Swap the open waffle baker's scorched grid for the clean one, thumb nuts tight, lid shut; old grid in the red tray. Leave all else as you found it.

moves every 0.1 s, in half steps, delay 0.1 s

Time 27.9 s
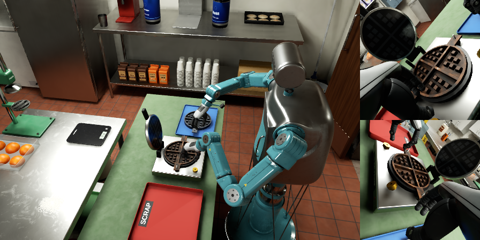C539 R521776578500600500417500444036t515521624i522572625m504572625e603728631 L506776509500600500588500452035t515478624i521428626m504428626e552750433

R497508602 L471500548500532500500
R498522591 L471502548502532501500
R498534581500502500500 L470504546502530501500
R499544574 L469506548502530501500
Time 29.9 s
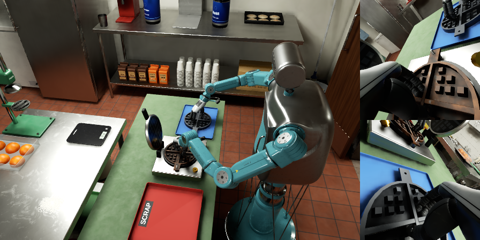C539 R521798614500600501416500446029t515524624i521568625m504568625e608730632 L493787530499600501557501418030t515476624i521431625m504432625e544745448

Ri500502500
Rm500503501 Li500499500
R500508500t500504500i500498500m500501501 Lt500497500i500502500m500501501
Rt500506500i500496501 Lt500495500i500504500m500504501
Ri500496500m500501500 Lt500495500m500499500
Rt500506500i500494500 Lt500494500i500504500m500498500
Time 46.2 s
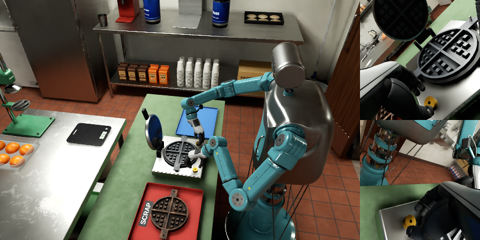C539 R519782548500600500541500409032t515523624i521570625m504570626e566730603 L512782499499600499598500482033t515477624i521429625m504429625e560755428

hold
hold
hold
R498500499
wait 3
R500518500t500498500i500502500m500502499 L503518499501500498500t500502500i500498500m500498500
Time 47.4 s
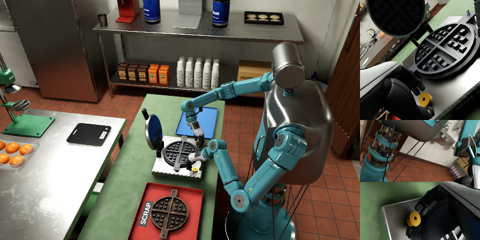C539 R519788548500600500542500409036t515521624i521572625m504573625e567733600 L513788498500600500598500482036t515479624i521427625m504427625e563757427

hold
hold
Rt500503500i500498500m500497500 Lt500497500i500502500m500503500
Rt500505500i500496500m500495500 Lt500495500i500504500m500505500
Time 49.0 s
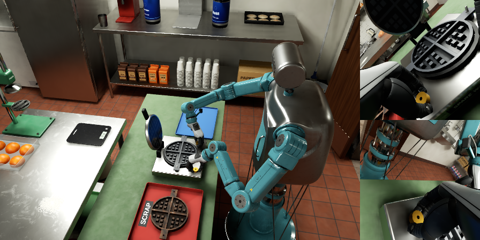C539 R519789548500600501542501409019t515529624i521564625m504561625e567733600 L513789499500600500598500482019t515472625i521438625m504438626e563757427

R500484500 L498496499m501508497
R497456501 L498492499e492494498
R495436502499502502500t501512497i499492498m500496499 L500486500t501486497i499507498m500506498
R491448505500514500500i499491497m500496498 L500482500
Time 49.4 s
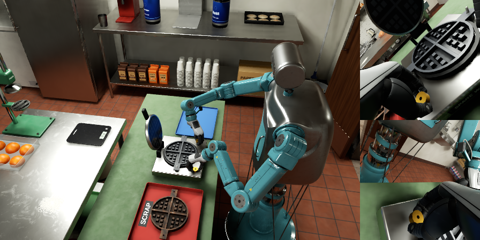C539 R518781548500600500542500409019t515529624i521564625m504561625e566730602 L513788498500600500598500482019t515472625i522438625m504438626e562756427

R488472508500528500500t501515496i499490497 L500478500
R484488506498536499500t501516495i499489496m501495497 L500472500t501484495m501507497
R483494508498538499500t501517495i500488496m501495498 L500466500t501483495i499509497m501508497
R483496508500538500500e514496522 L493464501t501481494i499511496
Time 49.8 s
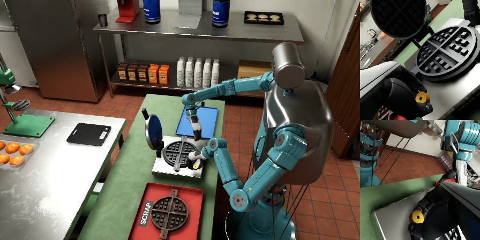C539 R515777550500600500519500402019t515529624i521564625m504561625e569730606 L513782498500600500598500482019t515471625i521438625m504437626e560755427

R482498510500538500500i500489497 L486468502
R482500510500538500500 L477478503i500510497
R481502509500538500500 L471488502m500509496
R481500509499540502500 L466494502
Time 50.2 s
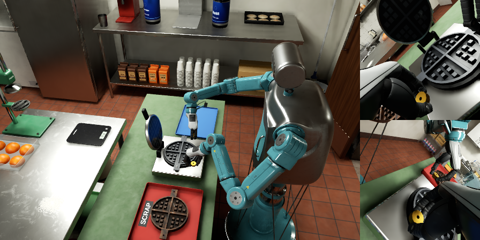C539 R511777552500600500491500400019t514529624i522564625m505561625e572730610 L508777499500600500598500482019t515471625i521438625m504437626e556753429

R481498509499540502500 L463498503
R482498510500538500500 L463500503
R482500510500538500500 L463500503
R481502509500538500500 L466500502
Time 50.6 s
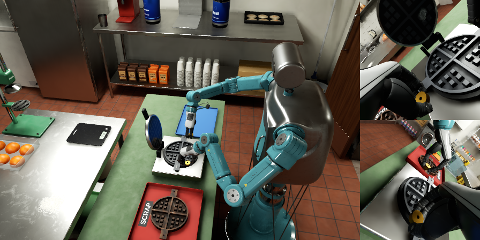C539 R507777554500600500462500407019t514529624i522564625m505561625e575730613 L500777499501600500598499482018t515471625i521438625m503438625e553751431

R481500509500538500500 L465500504502498501500
R481500509499538502500 L463500503
R482500510499540502500 L464500501
R483500508500540500500 L468500503
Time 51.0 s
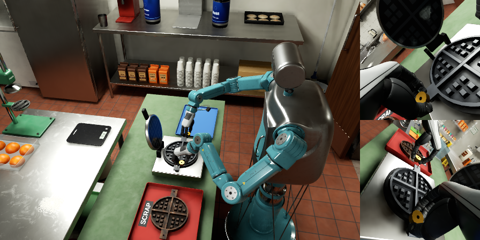C539 R503777556500600500437500422019t514529624i522564625m505561625e576731614 L493777500500600500599500483018t515471625i521438625m503438625e551750434

R484500506500538500500t503517495 L474500504e487488505
R486502507500534500500 L482502501
R486502507502530501500 L489504499
R489504504502518501500 L496506500
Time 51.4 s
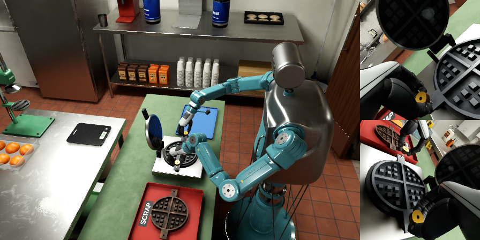C539 R499777557500600500419500441019t515529624i522564625m505561625e577732614 L489778500500600500599500483018t515471625i521438625m503438625e549748435

R495508502 L498506499
hold
hold
hold
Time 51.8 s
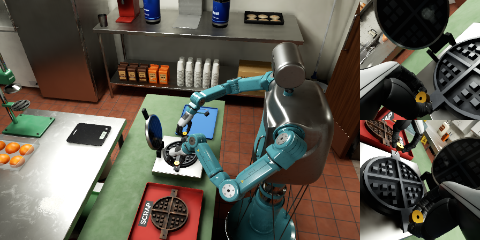C539 R499778558500600501418500443019t515529624i522564625m505561625e577733613 L488778500500600500599500483018t515471625i521438625m503438625e549748435

R498500504 L500502500
R496502505 L499506502
R497506503 L499510502
R498510499 L499510502
R500514500 L500510500
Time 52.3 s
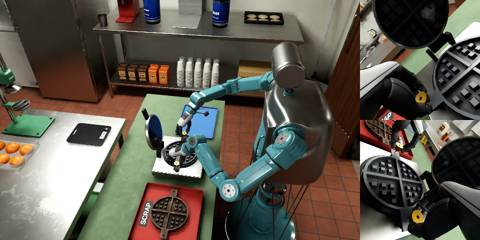C539 R498779558500600501418500443019t515529624i522564625m505561625e577733613 L488780501500600500599500483018t515471625i521438625m503438625e549749435

R500514500 L500512500
R502510501
Lt500482495m501510496
hold
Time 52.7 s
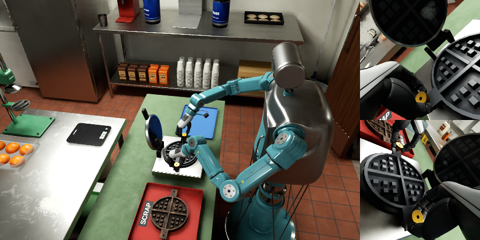C539 R498782558500600500418500443019t515529624i522564625m505561625e577734613 L488782501500600500599500483018t515471625i521438625m503438625e550749435

Ri499488496
Rt501513497i499491497m500496499 L500500500t500486496i499507498m501507497
R500502500t500504499i500497499m500499499 L500502500t500495499i500502499m500503499
R502504501t500499500i500501500m500501500 L503504499t501500500i500499500m500499500
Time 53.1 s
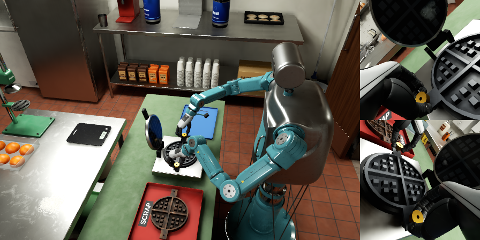C539 R498782558500600501418500443019t515529624i522564625m505561625e577734613 L488782501500600500599500483019t515472625i521438625m504438625e550749435

R514502504t500499500i500501500m500501500 L516502499t500501500i500499500
R521498512t500498500i500501500m500502500e517494521 L528498502t500502500i500498500m500498500
R514498526t500497500i500500499m500501499e514490522 L532500517t500503500i500499500
R503500541t500494500i500500499m500503498e511490518 L533502533t500505500i500499499m500499498
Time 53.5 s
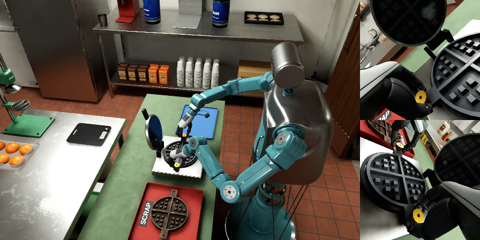C539 R500782559499600500418500443028t515527624i522572627m504569627e579733615 L490782500499600501599501483029t515474625i522431626m503429627e551750435

R507500547t500493500i499501498m500505498e515490520 L538502533t500508500i500495499m501499497
R517500541i498496498 L541502521t500506500m502505496
R530502520i498492498 L536500494m501508496
R537500495i499491499 L528500473t500501499m500507497
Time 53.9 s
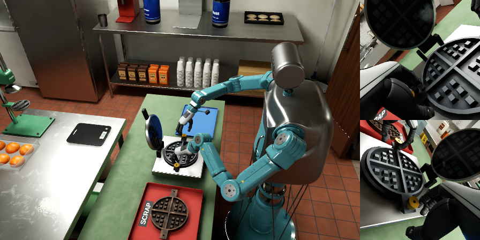C539 R502782568499600501418500443041t515520624i521579625m504574625e583732620 L497782506500600501598500482040t515481625i522426625m504423625e553752436

R538500476i500493499 L513502458
R536500459i501496500 L498504446
R524502452 L484506444m499498501
R512506446i501503501m501502501 L472506456m499496502
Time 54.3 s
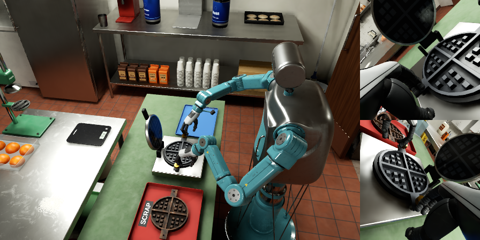C539 R509781564499600501417499444035t515520624i520570624m503570624e586733621 L500781498499600501598501482037t515481624i522427625m505431622e556752428

R495508454i501504501 L465506475m499497502
R478508472m501511504 L461506493i499493501m500498502
R464506497m501511504 L469504519i499490502
R459504517m500509502 L479504541i500488502
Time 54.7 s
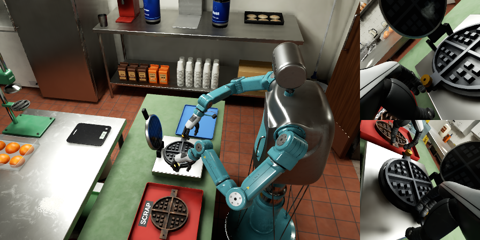C539 R507782556500600501418500443038t515520624i521574625m505572625e581735616 L494782493500600500599500483036t515481624i520433624m504426625e554751428

R461500537 L496502557i501489502
R469500548 L512500565i503493501e487500542
R486500549m499497500 L524500548i502501500
R501500545i498495500m499495499 L535500534i501504499
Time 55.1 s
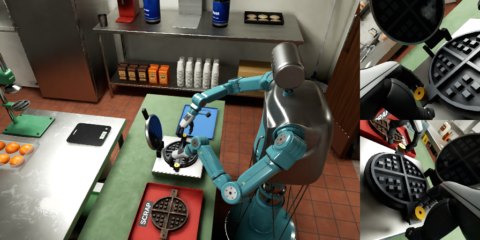C539 R500782562500600500418500443045t515520624i523580626m505580626e580733616 L492782503500600500599500484046t515481624i521420626m503420626e551751436

R519502531i498491499m500495499 L537500510i500506499m501509498
R532500512i499490499 L532500488m500509498
R538500489i500490499 L520502467m500506498
R540500470 L507502455m499503499
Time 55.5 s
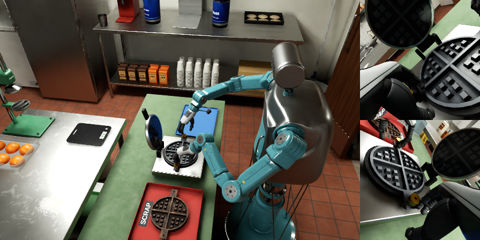C539 R504782568499600501417500444040t515519624i519574625m504575626e585732620 L499782504500600501598500482040t515481624i521425625m505427625e554753434

R533502456 L492504446
R520504452i501502500 L480506449m498497502
R506506448i501504501 L470506464m499496502
R489508457i501505501m501509503 L464506479m500496501
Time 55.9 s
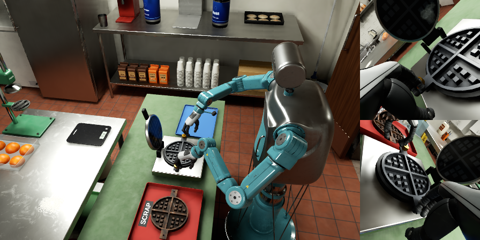C539 R510781560499600500417499444033t515520624i521570625m504566623e585734619 L498782495500600501598500482036t515481624i521431624m504429624e555751427

R472508480m501511503 L463504503i500493501
R462506502m500512503 L471504529i500491502
R461502524m499509502 L486502549i501490502
R463500542m499506501 L502500563i502490501
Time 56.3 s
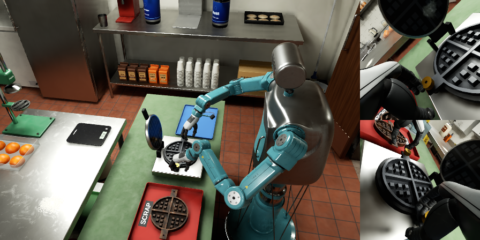C539 R504782556500600500418500442041t515520624i521574626m506577626e580735615 L492782494500600500599500484039t515481624i519428625m504426625e553751431

R475500550m499500500 L517500563i503497500
R491500549m499496499e508484517 L527500546i502502500e496502527
R508500539i498493499m499495499 L535500525i500504500m501507499
R523500526i499490499m500495499 L535500505i499505500m501510499
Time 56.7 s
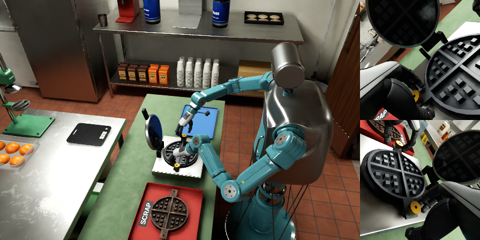C539 R500782565500600500418500443045t515520624i522581626m504578626e581732618 L495782505500600500599500483046t515481624i522421626m504419626e552751437

R534500502i499489498 L529502480m500510498
R541502483i500491499 L518502462m500509498
R538502465i501495499 L501502450
R528502453i501500500 L488504444
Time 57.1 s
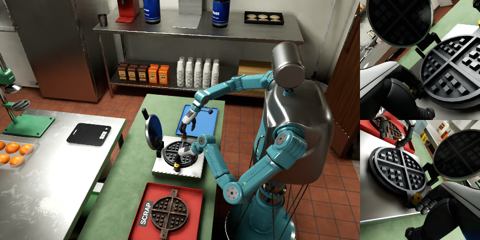C539 R507782566499600501417500444037t515519624i520569624m504574625e586732621 L500782502500600501598501482038t515481624i521425626m506432623e555752431

R515502448i501503501 L477506454m499497502
R504508449i501505501m501506502 L469506468m499496502
R483508466m501510503 L463504490i500495500m499495501
R468508488i500502500m501511503 L464504512i500493500m500496500
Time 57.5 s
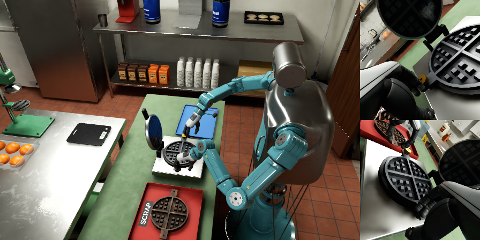C539 R509782557499600500418499443035t515520624i521573625m504568624e583735617 L496782493500600500598500483035t515481624i521432625m504429625e555751426

R459504512m500509502 L475502535i501491501
R461500526m499507501 L488500550i502489501
R473500525m499503501 L498498547i502491501
Rm499499500 Li502500500
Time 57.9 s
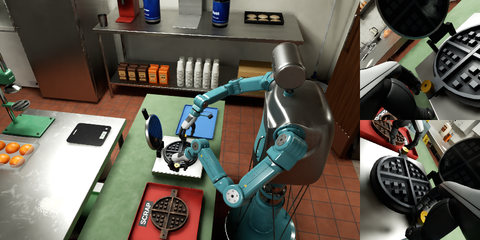C539 R502783558500600501418500443042t515520624i521574625m505580626e580734615 L491783498500600500599500484043t515481624i520419625m504426625e552751433

R498498504m499496499 Li501503500m500501500
Rm499495499 Li500504500
R498500508m500495499 L503500508i500506500
R494500522i499497500m500495499 L510500522i500506500m501504500
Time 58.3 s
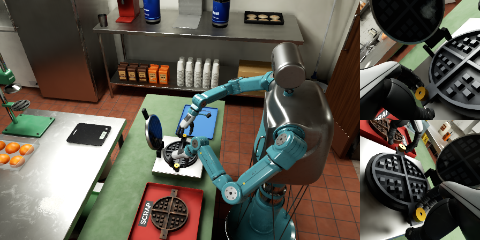C539 R501783559500600500418500443042t515519624i522576625m504577626e579734615 L491783500500600500599500483043t515481624i521422626m504424626e552751434

R490500537 L519502535i500506500
R498502543m500496499 L530502536m501506499
R506502536i499492499m500499500 L530502527i500501500m501510498
R491502509i499490499m500501500 L499502517i500499500m500512498
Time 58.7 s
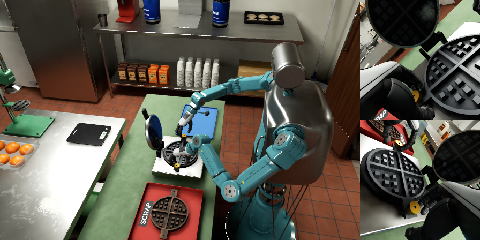C539 R500783566500600500418500443041t515519624i521579626m504573625e581732618 L495783505500600500599500483042t515481624i521428626m505420627e552752437

R471500478i500491499 L465502508m500509498e480484515
R484500458 L460500482m500501500
R514500449i501501500 L475500453m500497501
R536500446i501504500 L489498438m499496501
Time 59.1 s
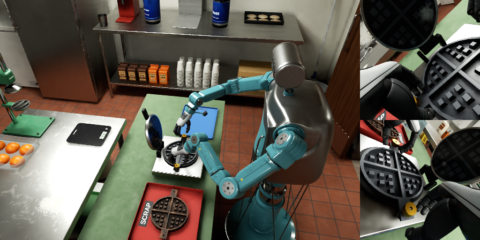C539 R497783561500600501418500443037t515519624i520569625m504574625e578734613 L490783504500600500599500483038t515481624i521427626m505430625e550750436

R540498452 L497498439
R541500483 L516500461m500498500
R535502514 L533500486
R512500521 L523500506
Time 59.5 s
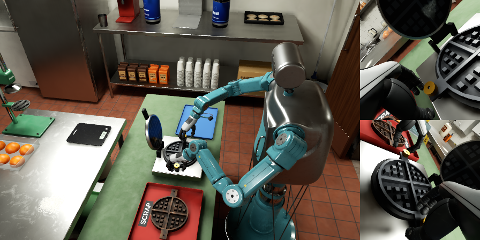C539 R506783554500600501418500443039t515520624i521573625m504574625e581735615 L491783493500600501599500483040t515481624i521426626m504426626e554750427

R487500514e496490505 L502500519
R471500520 L495502535
R465500532 L499500550
R470500546 L509500557i502504499
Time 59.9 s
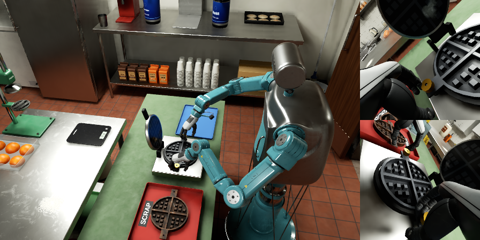C539 R503782557500600500418500442041t515520624i521574625m505578626e580733615 L491783496500600500599500484043t515481624i520421626m504426626e552751432

R481502546m499495499 L519500550i502508499
R495500544i499497500m500495499 L530500536i500506499m500504499
R503502537i498492500m500499500 L527502523i500501500m501509498
R488502512i499490499 L499502517i499499501m500511498
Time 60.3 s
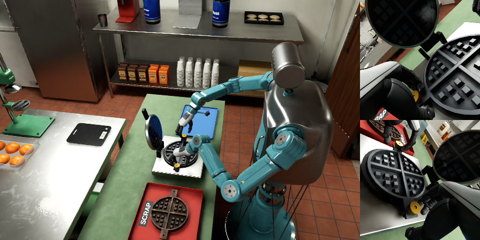C539 R500783565500600500418500443043t515520624i521581626m504573625e581732618 L495783505500600501599500483043t515481624i522428625m504418627e552752437

R472500480i500490499 L467500509m500511498
R484500458 L460500482i500499500m500502499e484484492
R514500449i500500501 L473500453m500498500
R536498446i500503500 L488498440m500497501
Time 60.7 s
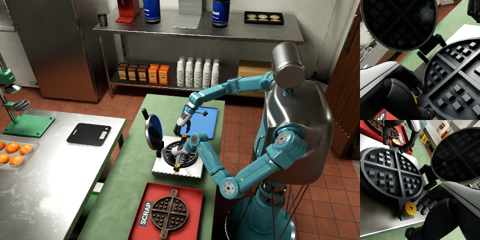C539 R497783561500600501418500443037t515519624i521570625m504574625e577733614 L490783504501600500599500483038t515481624i521427626m504429624e550750436

R541500453i500503500 L497498439
R539502483 L518502460
R535502514 L534500485
R512500521 L523500506
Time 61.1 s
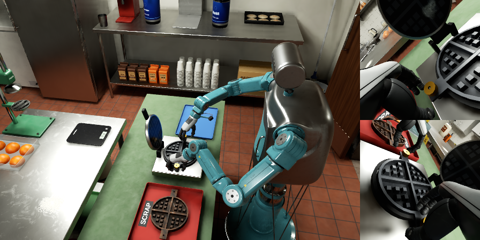C539 R506783554500600501418500443039t515520624i521574625m504574625e581735616 L491783493500600501599500483040t515481624i521426625m504426625e554750427

R490500513 L501500518
R483500508
L500500513i501503500
Li501502500
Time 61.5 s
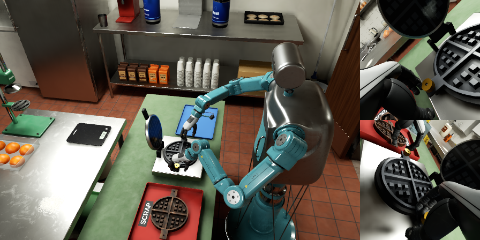C539 R505783555500600500418500442039t515520624i521574625m505574625e581735615 L492783494500600500599500484040t515481624i520425625m504426625e553750429

Li501503500
R494500508 L502500514i502503500
R485500519 L500500529
R472500533 L503500546
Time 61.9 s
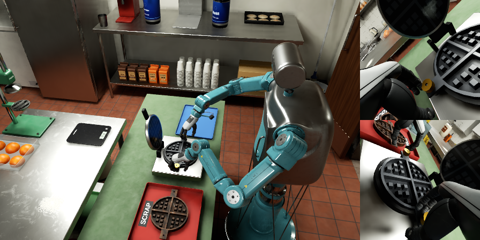C539 R505783556500600500418500442040t515520624i521574625m505575625e580734615 L492783494500600500599500484040t515481624i520426625m504426625e553750430

R470500546 L510500560
R479502550m498494499 L521500560i503506499
R496500547m499495499 L530500540i502508499
R503500537i499492500m500499500 L530500525i500501499
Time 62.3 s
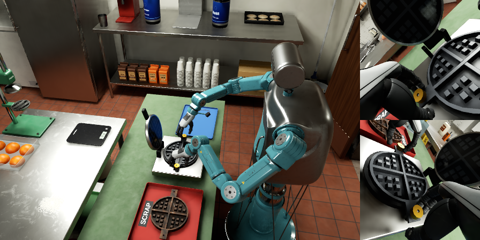C539 R500783563500600500418500442043t515520624i522582626m503574625e580733617 L493783504500600500599500484043t515481624i522427625m503418627e552752437

R489502510i499489499 L500502520i499498500m501511497
R471502482i500488499m501501500 L465502508m500509498
R483500459i500494499e475500478 L460500482m500503499e484484492
R513500449i500499500m500501500 L473500453m500499500
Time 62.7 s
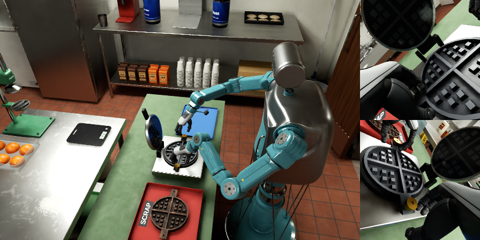C539 R497783563500600500418500443038t515519624i521571625m504573625e577733614 L491783507500600500599500483039t515481624i522426625m504428624e550750438

R534498445i500503500 L489498438m500497501
R541500453i500504501 L497498439m500498501
R541500483 L518500462
R535500514 L533500486
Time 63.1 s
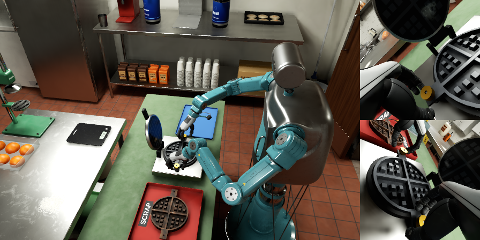C539 R504783553500600501418500443039t515520624i521573625m504574625e579735614 L489783494500600501599500483040t515481624i521426625m504426625e553750428

R512500521 L523500506
R487500514 L502500519
R471502520 L495502535
R467500533m500497500 L496500547i501503500
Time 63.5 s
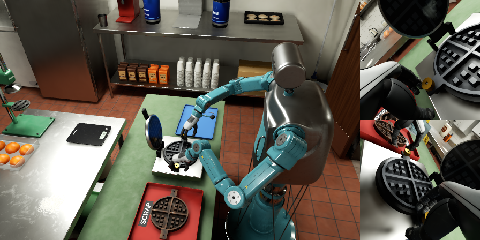C539 R505783555500600500418500442040t515520624i521574626m505576625e580734615 L492783494500600500599500484040t515481624i520425625m504426625e553751430

R470500546m499497500 L488502545
R475502555m498495499 L480506533
R493502548m499493498 L484502510i502504500
R503500537i498492499m500498499 Li501500500
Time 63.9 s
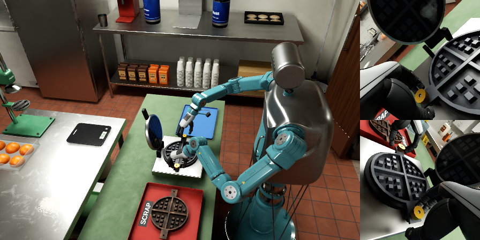C539 R500783563500600500418500443044t515520624i522583626m504574625e580732617 L489783501500600500599500483040t515481624i521427625m504426625e551750435

R491502514i499488498m500501500 Li500499500
R474500486i500488498
R479498468i500493499
R498500462i500498500
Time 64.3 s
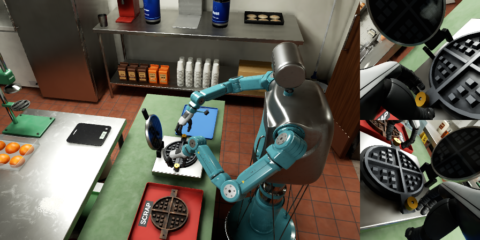C539 R497783564500600500418500443038t515519624i521571624m504574625e578732615 L489783501500600500599500483040t515481624i521426625m504426625e551750435

R511502467i500503501
R511504476i501504501
R505504489
hold
